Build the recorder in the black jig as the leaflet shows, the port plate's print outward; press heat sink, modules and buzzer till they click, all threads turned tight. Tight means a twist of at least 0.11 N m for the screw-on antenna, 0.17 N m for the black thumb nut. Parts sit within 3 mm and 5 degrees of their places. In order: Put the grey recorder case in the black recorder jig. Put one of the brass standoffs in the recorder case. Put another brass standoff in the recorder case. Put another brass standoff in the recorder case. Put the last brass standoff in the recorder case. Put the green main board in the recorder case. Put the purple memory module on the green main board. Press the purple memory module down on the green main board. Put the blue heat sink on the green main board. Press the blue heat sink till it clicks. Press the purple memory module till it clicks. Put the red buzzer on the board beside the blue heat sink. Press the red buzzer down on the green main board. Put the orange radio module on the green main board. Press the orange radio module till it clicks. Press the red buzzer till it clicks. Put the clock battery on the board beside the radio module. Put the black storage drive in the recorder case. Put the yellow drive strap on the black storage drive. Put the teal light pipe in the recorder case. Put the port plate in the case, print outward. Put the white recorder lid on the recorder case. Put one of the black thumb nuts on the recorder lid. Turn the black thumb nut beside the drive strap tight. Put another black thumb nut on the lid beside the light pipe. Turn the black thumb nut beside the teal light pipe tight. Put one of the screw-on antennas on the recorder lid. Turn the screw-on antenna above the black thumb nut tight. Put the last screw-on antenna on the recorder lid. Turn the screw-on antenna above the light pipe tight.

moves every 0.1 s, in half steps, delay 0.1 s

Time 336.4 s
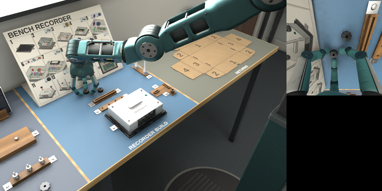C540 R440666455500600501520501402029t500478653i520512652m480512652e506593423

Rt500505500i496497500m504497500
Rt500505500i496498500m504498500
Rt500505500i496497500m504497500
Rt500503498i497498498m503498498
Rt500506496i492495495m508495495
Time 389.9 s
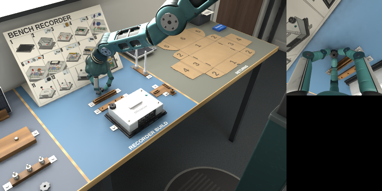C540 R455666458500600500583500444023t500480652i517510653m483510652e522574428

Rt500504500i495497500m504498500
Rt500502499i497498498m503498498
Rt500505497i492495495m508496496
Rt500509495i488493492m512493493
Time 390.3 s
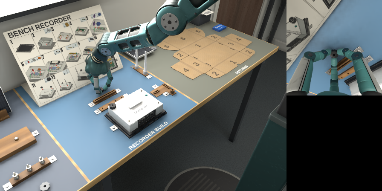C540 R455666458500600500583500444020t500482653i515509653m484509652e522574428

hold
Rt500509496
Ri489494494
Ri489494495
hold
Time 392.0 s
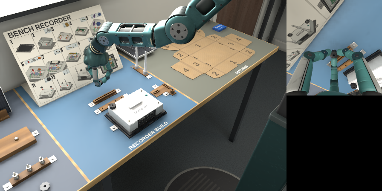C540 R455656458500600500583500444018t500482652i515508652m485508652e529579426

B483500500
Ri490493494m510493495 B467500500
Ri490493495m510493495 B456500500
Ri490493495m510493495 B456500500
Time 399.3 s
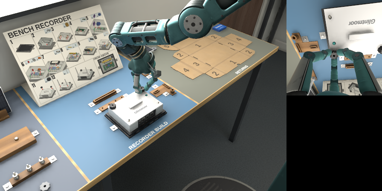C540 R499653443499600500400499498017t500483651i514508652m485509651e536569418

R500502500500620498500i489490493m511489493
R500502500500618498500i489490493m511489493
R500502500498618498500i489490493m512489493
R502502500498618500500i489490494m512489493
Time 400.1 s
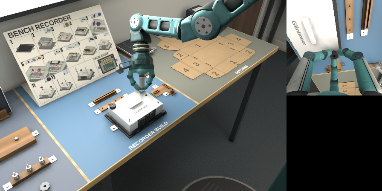C540 R498653444500600501505499600017t500484651i515508652m485509652e550576422

R504504498498618500500i488490493m512489493
R504504498498618500500i488490493m512489493
R504504496500618500500i488490493m512489493
R504504496500618500500i488490493m512489493
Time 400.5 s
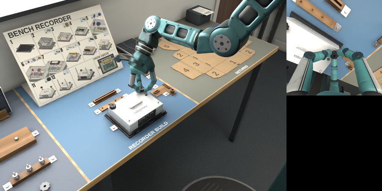C540 R498653444500600501577500564017t500484651i515508652m485509652e563585414

R504504496500614500500i488490493m512489493
R502504496500608500500i488490493m512489493
R500504496500580500500i488490493m512489493
R500502496500540502500i488490493m512489493
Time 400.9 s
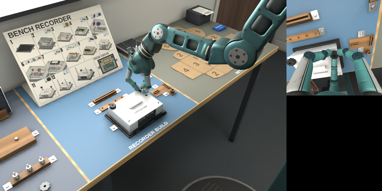C540 R498653444500600501600500491017t500484651i515509652m485509652e570589405

Ri488490493m512489493
Ri487490493m512489493
Rt500509495i488490493m512490493
Rt500505498i494495497m506495497
Rt500499500i499500500m500500501
Ri501500500m499500500
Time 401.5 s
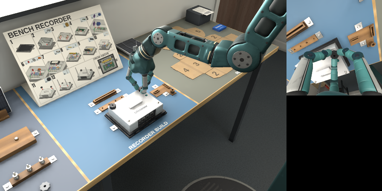C540 R498653444499600501597501474020t500482651i516509653m484509652e572589404

Rt500499500i501501500m499501500
R500504498498500498500t500498499i501501499m498501499
Rt500498500
hold
hold
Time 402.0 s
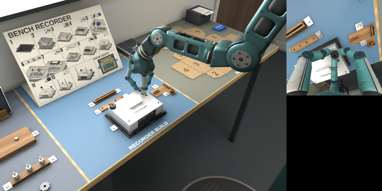C540 R498653444500600500597500474024t500480651i518510652m482510651e571589404

R502498498500476500500i501500500
R502496500500438498500
R500494500500406500500
R498496502500392500500
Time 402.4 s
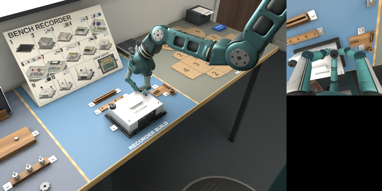C540 R499653443501600500600499501025t500480652i519511652m482510651e571589405

R500498502500384500500t500499500i501500500
R498498502498382500500
R498500502498382500500
R498500502500384500500m499501501
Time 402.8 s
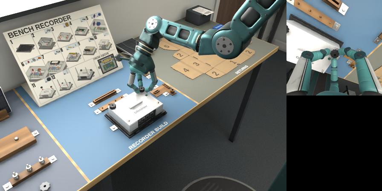C540 R499653443500600500568500573026t500479652i519511652m482510651e563585414

R500500500500382500500t500499501
R500498500500382498500
R500498500500382498500
R498498500500384498500t500499500
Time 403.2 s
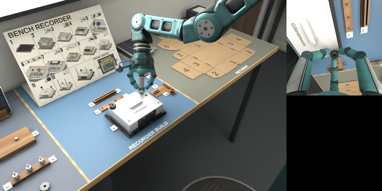C540 R499653444500600501492499600028t500478652i519511652m481511652e550576422

R500500498498384498500
R500498498498382500500
R500500498500382500500
R500500498500382500500
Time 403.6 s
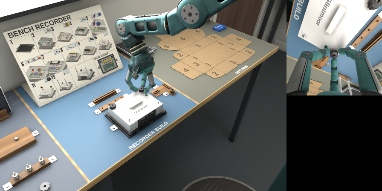C540 R499653443499600500421500561028t500477652i519511652m481511652e537567424

R500500498500382498500
R500500500500382498500
R500500500502384500500
R500500500502384500500
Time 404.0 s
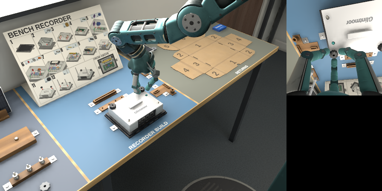C540 R498653444500600500401500483028t500477652i519511652m481511652e536569417

R502500498500382500500
R502500500500382500500
R504500500500384500500
R502500500502384500500
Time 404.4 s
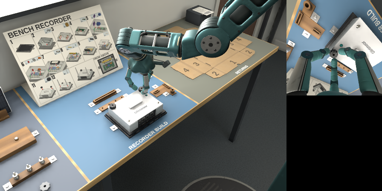C540 R498653443500600500446500416028t500477652i519511652m481511652e548580408

R502500498500384500500
R502502498500382500500
R502500500500384500500
R500500502500390502500
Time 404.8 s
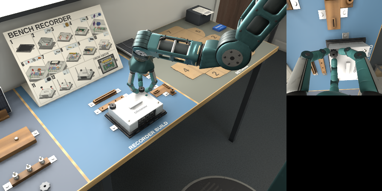C540 R499653443501600500525499403028t500477652i519511652m481511652e562587403

R500500502500402502500
R500500502502438502500
R500500502
R500500502500496500500
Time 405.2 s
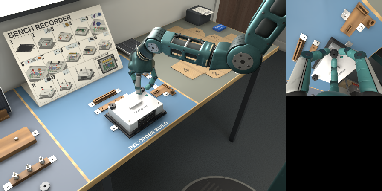C540 R499652443500600501573501431028t500477652i519511652m481511652e570589402

hold
R500500500
Rt500503500i498499500m502499500
Rt500505500i496498500m504498500
Rt500505500
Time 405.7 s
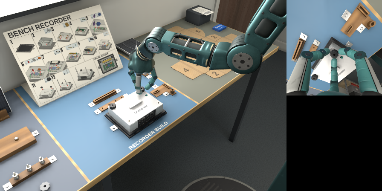C540 R498652443500600500573500431027t500478652i519511652m481511652e570589402

Rt500505500i496498500m504498500
Rt500499500i501500500m504498500
Rt500502499i499499499m501499499
Rt500506497i493496496m506496496
Rt500510496i488493494m510494494
R500500500500506500500
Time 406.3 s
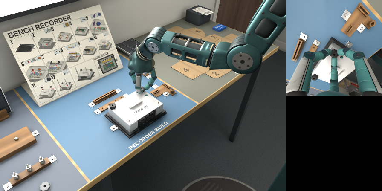C540 R498653443500600500573500431019t500482652i516509652m485508652e570589402

R502500500500540500500i490494495
R502500498500576500500
R502500498500602498500i490494495
R502500498500612498500t500510495i488493494m511494494
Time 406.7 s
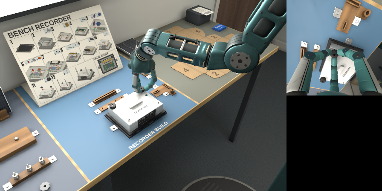C540 R498653444500600500545500411018t500482652i516509652m486508652e568588402

R502500498500618498500t500512495i487492494m512493494
R502500498500618500500t500512494i486491493m513492493
R502500496500618498500
R502500496500618498500
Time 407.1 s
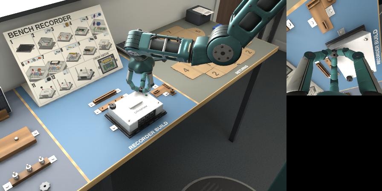C540 R498653444499600500465500406017t500483652i515509652m486508652e556584405

R502500496500618498500i487492493
R502500496498618498500
R502500496498616500500
R502498496498618500500
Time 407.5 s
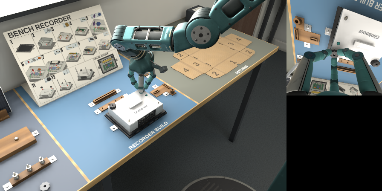C540 R498653444500600500407500462017t500483652i515509652m486508652e542575412

R502498496498618500500
R500500496498618500500
R500500496498618500500
R500500496498618500500
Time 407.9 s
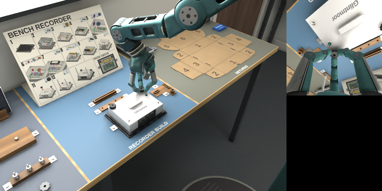C540 R499653444500600501409500542017t500483652i515509652m486508652e535566421

R500500496498618500500
R500500496498616500500
R500500496500616502500
R500500496500618502500t500511495i486491492
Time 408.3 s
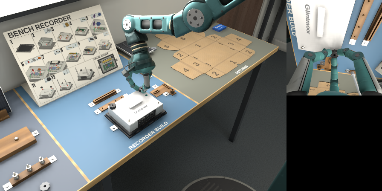C540 R499653444501600500470500595017t500483652i515509652m486508652e542570425

R500500496500618502500
R500500498500618502500
R500500498500618502500
R500500498502620502500
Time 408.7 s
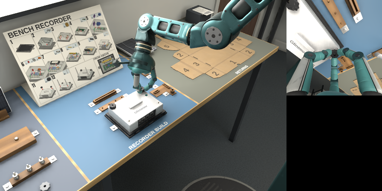C540 R499653444501600500549500587017t500483652i515509652m486508652e556580419

R500500498502618500500
R500500498502618500500
R500500498502614502500
R502500498502608502500
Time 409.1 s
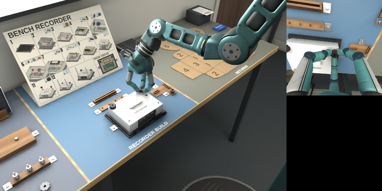C540 R499653443501600499597499522017t500483652i516509652m486508652e567587410

R500500498502586502500
R500500498502548502500
hold
hold
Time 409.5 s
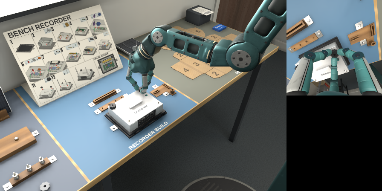C540 R499653443500600499597500474017t500483652i516509652m486508652e571589404

hold
Rt500506497i492495496m507496496
Rt500501500i499499500m501500500
Rt500499500i501500500m499500500
Rt500499500i501501500m499501500
Rt500498500i501501500m498501500
Rt500498500i501501500m497502500
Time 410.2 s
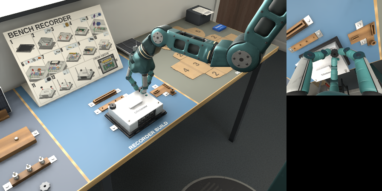C540 R499653443500600499597500474021t500481652i518510653m485508652e571589404

R500498502502500500500t500498500
Ri501501499
Rm498501500
Rt500499500
R500500500500482500500i500500501
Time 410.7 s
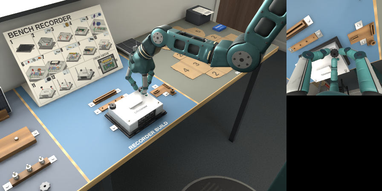C540 R499653443500600500597500474026t500479652i519511652m482510652e571589404

R502500500500444500500t500499500m499501501
R502500502500412500500
R500500502500394500500
R498500502500386500500
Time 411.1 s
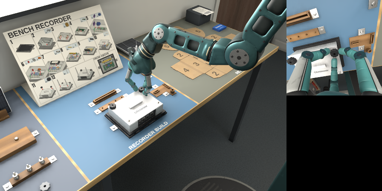C540 R499653443500600500600500507028t500478653i520511653m481511653e570588406

R498500502500382500500
R498500502498382500500
R498500502498382500500
R498498500498382500500
